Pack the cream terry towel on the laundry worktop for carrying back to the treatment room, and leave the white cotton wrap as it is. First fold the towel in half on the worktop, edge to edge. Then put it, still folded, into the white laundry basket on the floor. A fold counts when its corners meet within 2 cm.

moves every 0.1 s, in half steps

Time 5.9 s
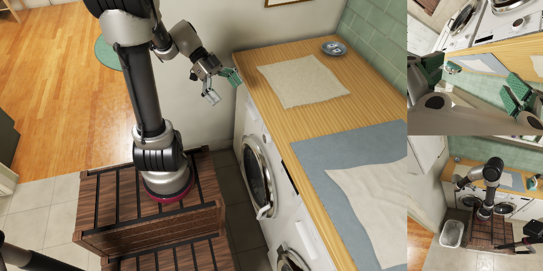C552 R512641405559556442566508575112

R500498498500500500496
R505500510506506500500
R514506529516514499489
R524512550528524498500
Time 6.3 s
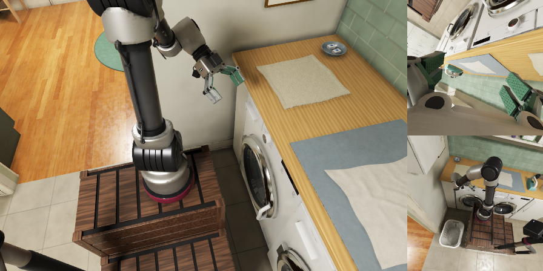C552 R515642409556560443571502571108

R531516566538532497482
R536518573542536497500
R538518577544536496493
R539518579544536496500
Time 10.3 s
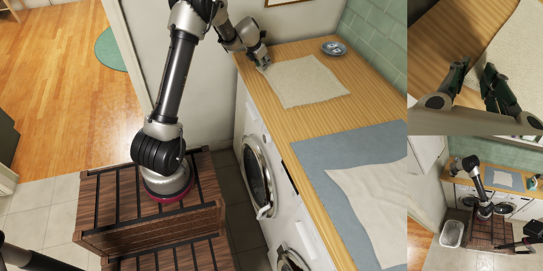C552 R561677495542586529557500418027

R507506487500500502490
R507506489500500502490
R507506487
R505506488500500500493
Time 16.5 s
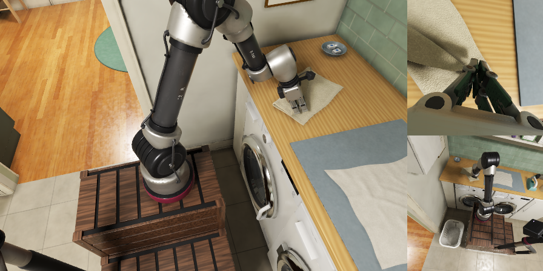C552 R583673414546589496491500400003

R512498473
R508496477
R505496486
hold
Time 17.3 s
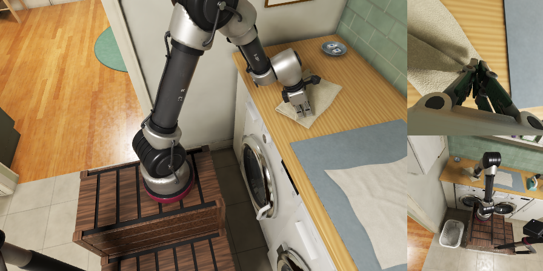C552 R586673409546589495488500401003

R514496475500514502500
R510496479500512500500
R505496486
hold
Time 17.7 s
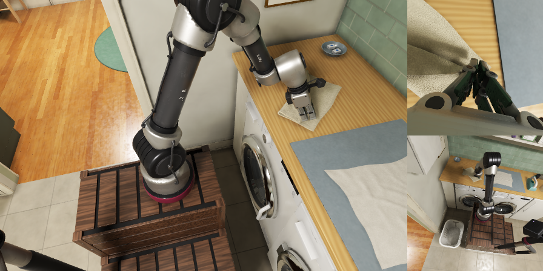C552 R588673405545589492482500402003

hold
hold
R502500496
R503502494500500500523
hold
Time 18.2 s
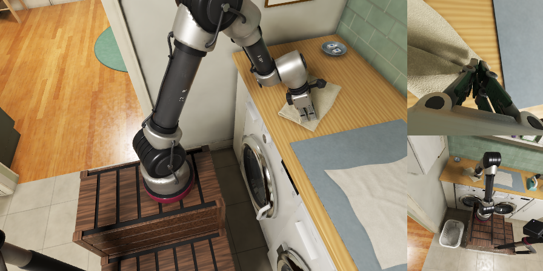C552 R589674405545589492483500402003

hold
hold
hold
hold
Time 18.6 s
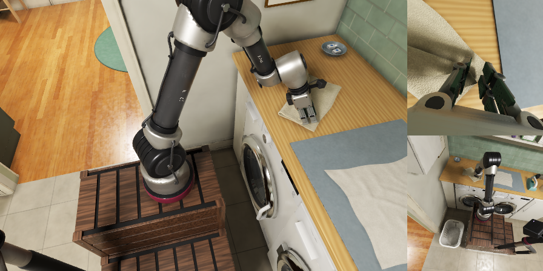C552 R589674405545589492482500402026

R500498494
R504498480
R511498463
R514498449
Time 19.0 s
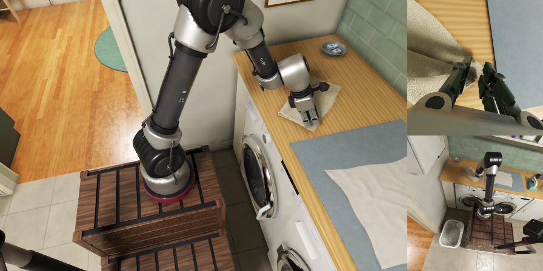C552 R590674400545589492482500402026

R514498445
R510486453
R506470469500498500506
R500448498500488498500
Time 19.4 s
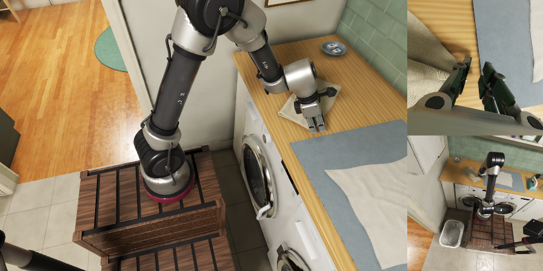C552 R592671392545589493484501401026

R498436522500478498508
R495442541498470498500
R496458550498466500500
R495478557500464500500
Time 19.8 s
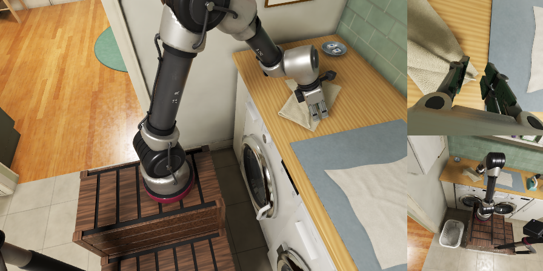C552 R592661401546589503506500400034

R495490561502462498500
R495498561502462498500
R495500563502464498500
R493502563500464500500
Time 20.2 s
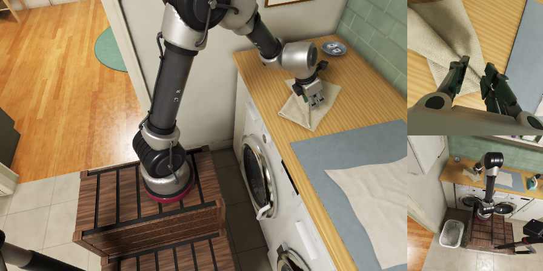C552 R591661415545588516532500405034

R493502563500462500500
R493502563502462500500
R493502563502464498500
R493502565502464498500
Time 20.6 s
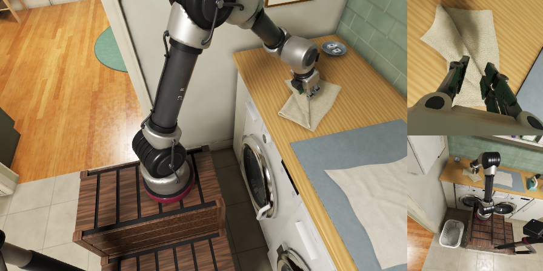C552 R590662428540587527556500417034

R493502563500462500500
R493500563500462500500
R493500563502462500500
R493502563502462500500
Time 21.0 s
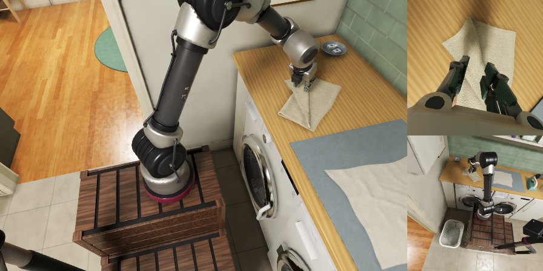C552 R589663442532587537576500435034

R495502561502462500500
R493500561502462500500
R493500561502462500500
R493502561502464500500
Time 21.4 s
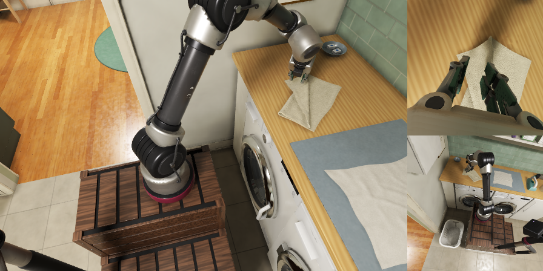C552 R588664456521587545590500457034

R494502555502466500500
R495500543500472500500
R496498528500480500500
R497496514502490500500
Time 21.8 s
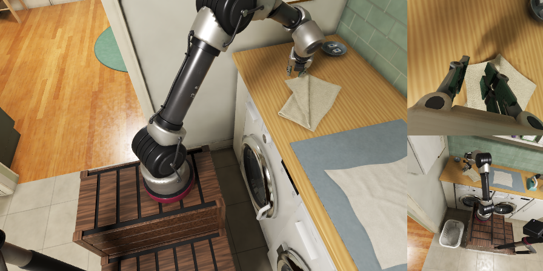C552 R588665465513587548596500474034

R498496502502496500500
hold
hold
R497520510
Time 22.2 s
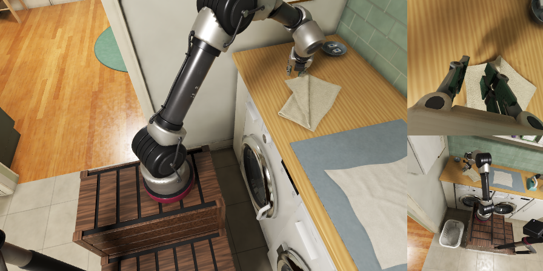C552 R588665465513586549597500475034

R494542523
R494550523500498500500
R495540514
R497532506
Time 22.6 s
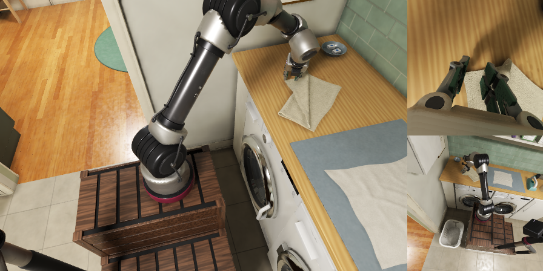C552 R587675469512587549597500476034

R498526502502500500492
R502512498
R508502495500500500490
R510504495500500500490
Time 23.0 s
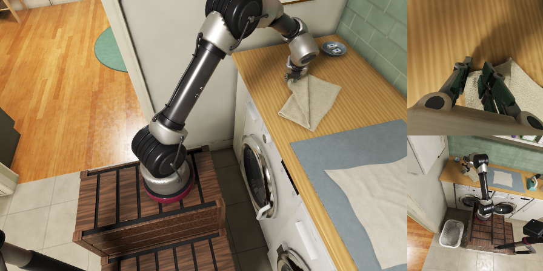C552 R588677469512586549597500476022

R510504495500500500490
R512502495
R510502495500500500497
R508502495500500500493
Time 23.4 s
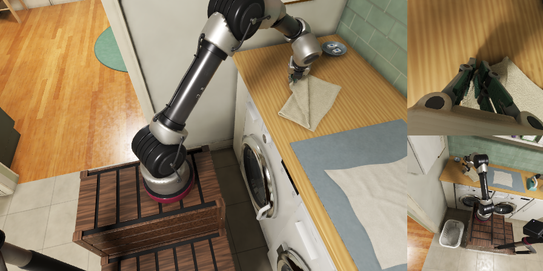C552 R590678469512586549597500475007

R502502496500500500495
hold
hold
hold
R500500496500500500490
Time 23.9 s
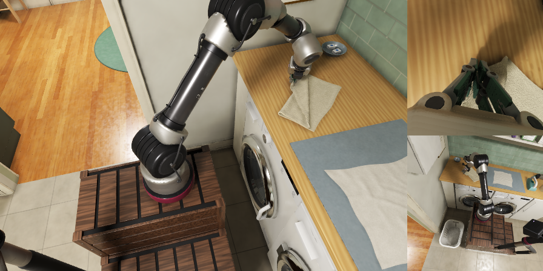C552 R591678469512586549597500476004

hold
hold
R502488496
R510464495
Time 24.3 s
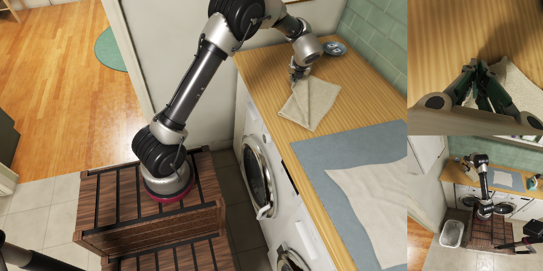C552 R591677469512586549597500476004

R523436492502502500500
R535416489502504500500
R547414484502506500500
R559418483502508498500
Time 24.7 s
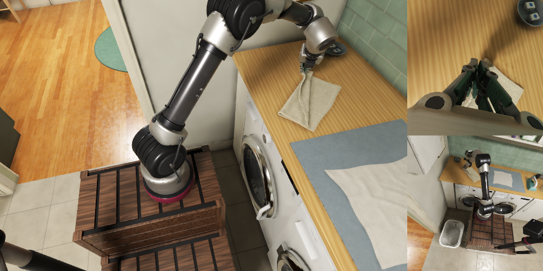C552 R599661466514586549596500473004

R575436480502510498500
R586458477502510500500
R590488475504510500500
R588518475504510498500
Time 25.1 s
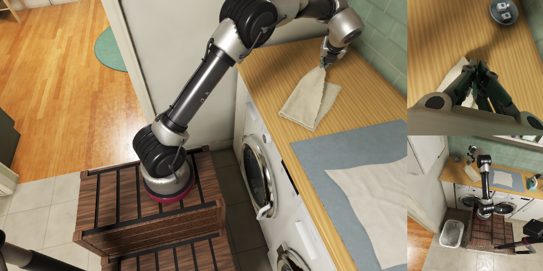C552 R617655462517585549594501466004

R580542477504510498500
R567556481504510498500
R549556484504508498500
R533548489502506498500
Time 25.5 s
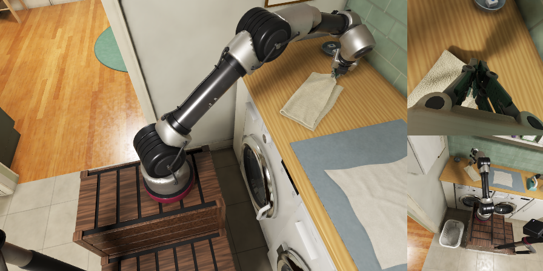C552 R630666458520584550592501461004

R519534492
hold
hold
R498496498
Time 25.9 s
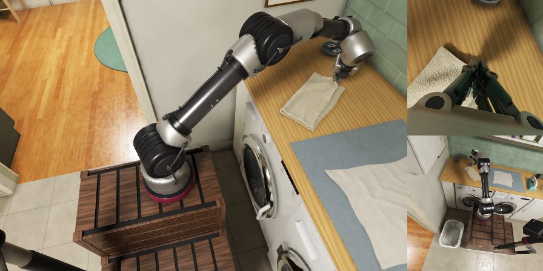C552 R632670458521584550592500461004

hold
hold
hold
R505510494500502500500
R511522489500502500522
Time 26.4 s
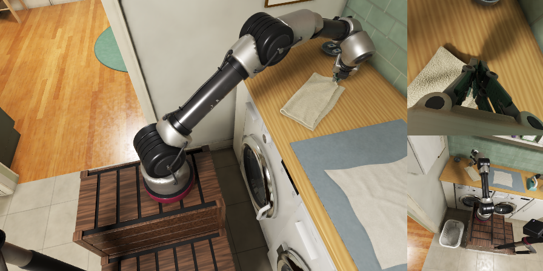C552 R633670458521584550592500460004

R509520491
hold
hold
hold
hold
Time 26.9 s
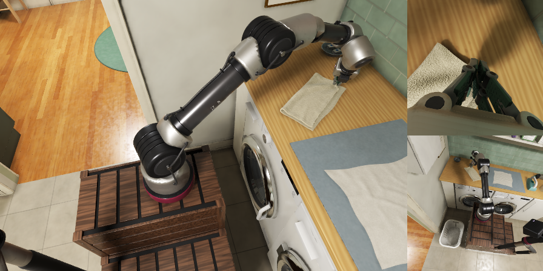C552 R634674457521584550592500460004

hold
hold
hold
hold
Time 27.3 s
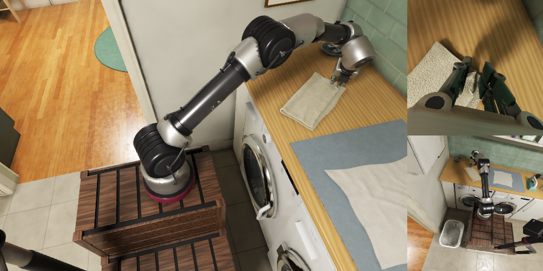C552 R634674457522584550592500460026

R502496496
R517498493
R537502487
R553506484
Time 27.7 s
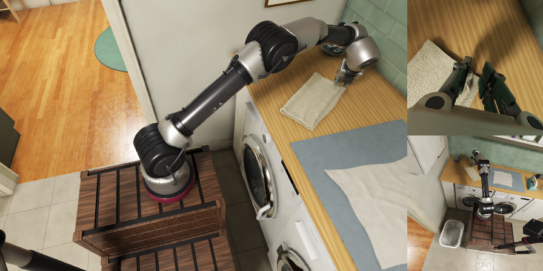C552 R639674455522584549592500460026

R559502483
R551484484
R537464483502500498505
R511448491
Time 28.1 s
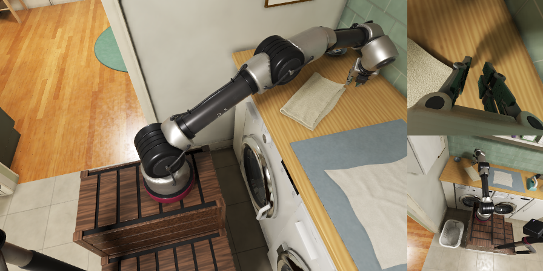C552 R649671452522584550592500460026

R492446501500500500508
R484448503500500500500
R486458501
R490472499
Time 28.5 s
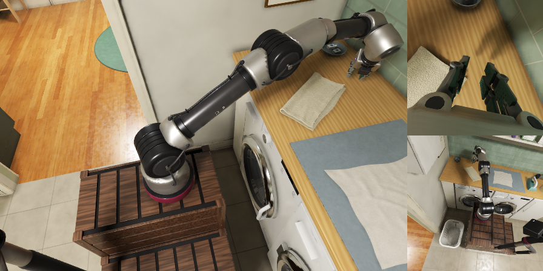C552 R646662453522584550592500460034

hold
R498496498
hold
hold
hold
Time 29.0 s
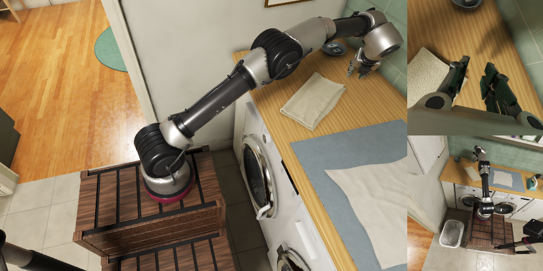C552 R646661453522584550592500460034

R474512506500492500500
R451530514500484500500
R440540521502478500500
R445540517502480500500
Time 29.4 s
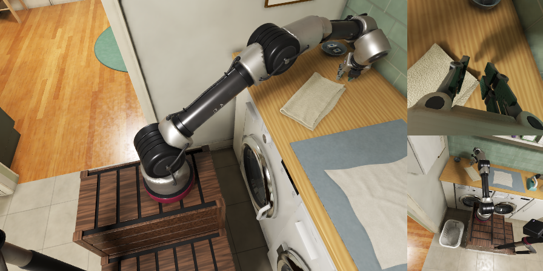C552 R637668457516584552596500471034

R465536509500486500500
R488530501
R504530498
R506526498500498500490
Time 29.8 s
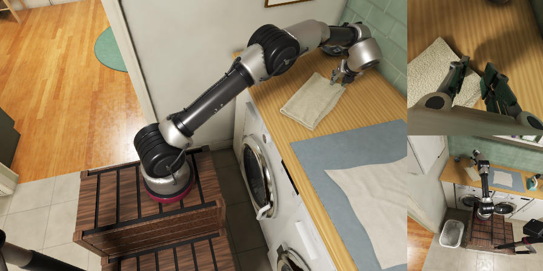C552 R635676458514584553597500475034

R500514498
R492502499500500500490
R488500499
R486500501
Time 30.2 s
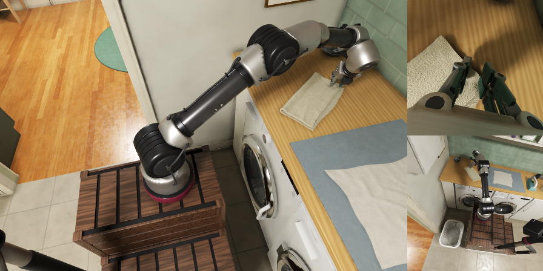C552 R634676458514584553597500475024

R490500501500500500490
hold
R502500498
R506500496500500502510
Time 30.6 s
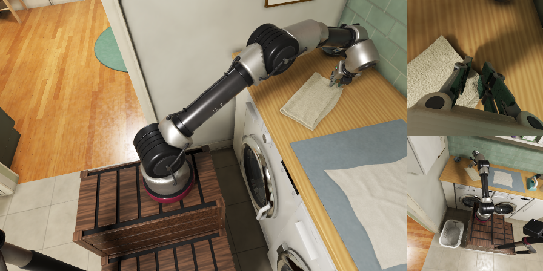C552 R634676458514584553597500475021

R510500495
R510500495
R506500496
R504498496
